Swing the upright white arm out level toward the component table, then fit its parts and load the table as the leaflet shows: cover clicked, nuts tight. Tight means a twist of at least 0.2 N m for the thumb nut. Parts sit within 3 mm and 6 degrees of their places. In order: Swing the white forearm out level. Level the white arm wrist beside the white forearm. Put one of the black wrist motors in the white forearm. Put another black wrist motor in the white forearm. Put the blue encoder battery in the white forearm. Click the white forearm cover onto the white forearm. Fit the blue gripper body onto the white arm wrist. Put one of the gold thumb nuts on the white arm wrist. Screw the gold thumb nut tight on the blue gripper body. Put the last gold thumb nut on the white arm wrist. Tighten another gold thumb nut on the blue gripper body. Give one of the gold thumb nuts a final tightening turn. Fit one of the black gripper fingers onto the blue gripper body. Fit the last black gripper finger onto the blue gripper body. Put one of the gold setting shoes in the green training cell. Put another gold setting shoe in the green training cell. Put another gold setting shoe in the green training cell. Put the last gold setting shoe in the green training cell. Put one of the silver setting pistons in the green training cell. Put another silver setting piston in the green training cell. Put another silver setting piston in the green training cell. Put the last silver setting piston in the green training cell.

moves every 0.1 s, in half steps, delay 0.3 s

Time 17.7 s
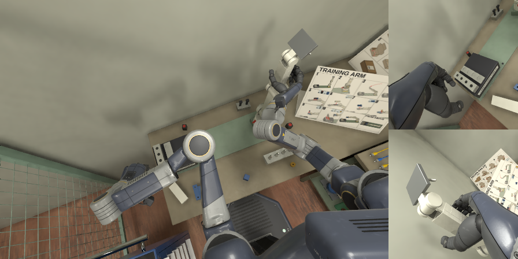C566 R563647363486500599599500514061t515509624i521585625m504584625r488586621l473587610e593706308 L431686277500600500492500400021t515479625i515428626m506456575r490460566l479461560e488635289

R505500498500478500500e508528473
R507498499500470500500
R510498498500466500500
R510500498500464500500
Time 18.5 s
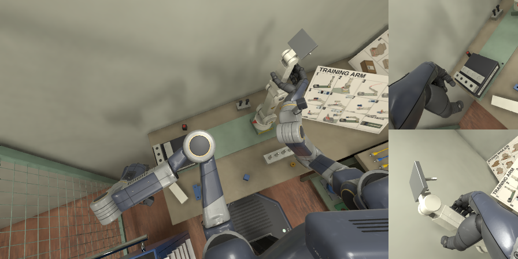C566 R563647363452501588588500548060t515509624i521584625m504584625r488585621l473587609e601716299 L431686277500600500492500400021t515479625i515428626m506456575r490460566l479461560e488635289

R506500501502462501500
R506500501500464500500r500498500l500497501e543506482
R506500501500464500500t501508500i500496500m500498500
R504500500500462500500t500502500i500498500l500498500
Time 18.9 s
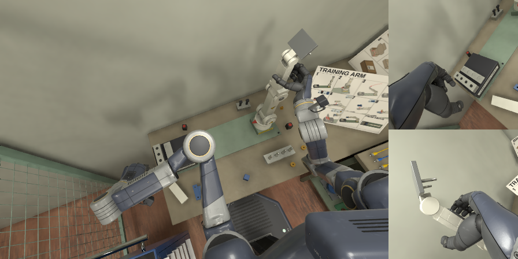C566 R563647363429500570570500571060t515509624i521585625m504584625r488585621l473587609e609719293 L431686277500600500492500400021t515479625i515428626m506456575r490460566l479461560e488635289

R504500502500462500500t501510499i500495500m500497500
R504498502500462500500t500498500i501500500m500499500
R504498502500462500500i500501500
R504498502500462500500i500502500
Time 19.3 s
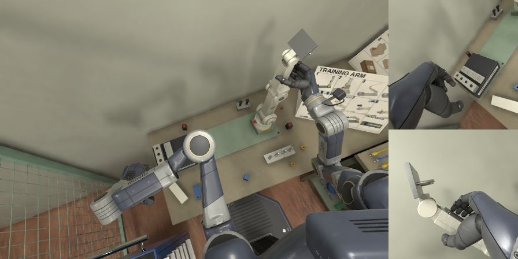C566 R564647362412500548548499588052t515515624i521581625m504582625r488583621l473584609e617719290 L431686277500600500492500400021t515479625i515428626m506456575r490460566l479461560e488635289

R503498503499462502500
R503500503497462501500
R501500503500462500500
R499500502500462500500
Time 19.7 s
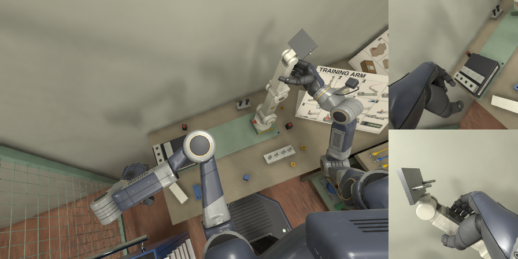C566 R564647362403500525525499597055t515512624i521582625m504582625r488583621l472585609e623718291 L431686277500600500492500400021t515479625i515428626m506456575r490460566l479461560e488635289

R501498503500462500500
R501498503500462500500
R499498502500464500500
R499498502500466500500
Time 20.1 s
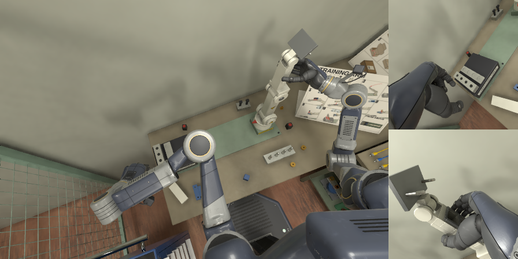C566 R564647363400500493493500600055t515512624i521582625m504582625r488583621l472585609e628713296 L431686277500600500492500400021t515479625i515428626m506456575r490460566l479461560e488635289

R497498501500474500500
R498498499502484501500e506484516
hold
R501498498500498500500
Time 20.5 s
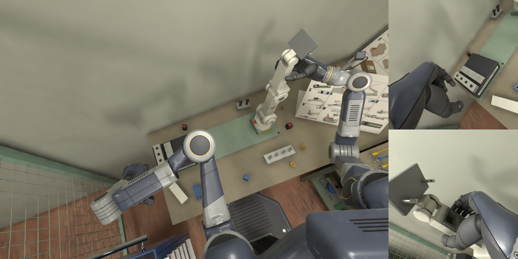C566 R564647363405500469469500595055t515512624i521582625m504582625r488583621l472585609e629707302 L431686277500600500492500400021t515479625i515428626m506456575r490460566l479461560e488635289

hold
Rt500509500i500492500m500492500r500492500l500490500
Rt500512500i500488500m500488500r500488500l500487500
Rt500512500i500488500m500488500r500488500l500489500
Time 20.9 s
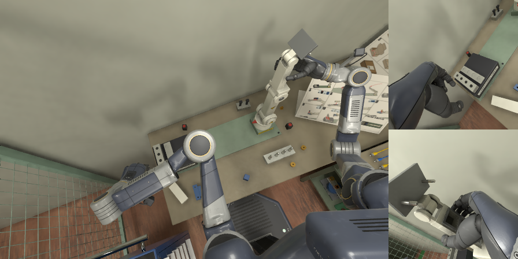C566 R564647363406500466466500594055t515512624i521582625m504582625r488583621l472585609e630706303 L431686277500600500492500400021t515479625i515428626m506456575r490460566l479461560e488635289

Rt500509498i500497499m500500499r500497500l500499500
Rt502526493i500491498m500497498r500497499
Rt504542484i499482495m500493497r500495499
Rt505543483i499479494m500490497l500498500
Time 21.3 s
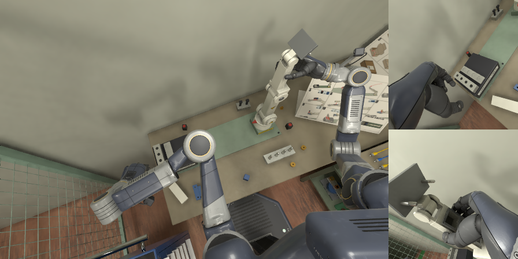C566 R564647363406500466466500594040t515518625i521573626m504573626r488573622l472573609e630706303 L431686277500600500492500400021t515479625i515428626m506456575r490460566l479461560e488635289

Rt505544481i499475493m501486496l500497500
Rr501493498
Rt505544481l501497500
hold
Rt505543482i500477493r500494499l500497500 L499498497
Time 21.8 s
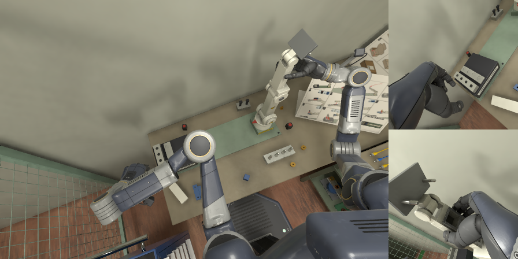C566 R564647363406500466466499594038t515521624i520573625m504574625r488574621l472574609e630706303 L431686277500600500492500400021t515479625i515428626m506456575r490460566l479461560e488635289

Rt504541484i500478494m500488497 L492494499501498503500
Rt504540484i500479494r500495499 L480484500501494507500
Rt504539485m500489497 L468472499503492512500e490502498
Rt504538486i499480495 L453458497506488516500e483510499
Rt503537487i499481495 L443446496506486520500e479510497
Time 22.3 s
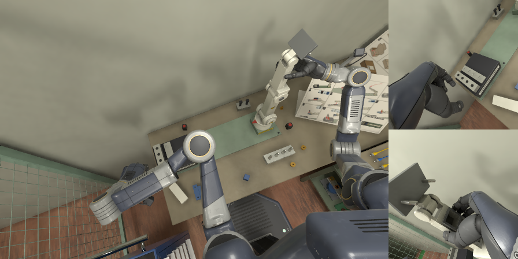C566 R564647363406500466466499594038t515521624i521573625m504573625r487574621l472573609e629706303 L429685277498600500493500400021t515479625i515428626m506456575r490460566l479461560e488635289

Rt503536487m500490497 L435430498507484525500e476506494
L429416497509482528500e473506492
L429402497510480531500e467508490
L432390496511480533500e467508490
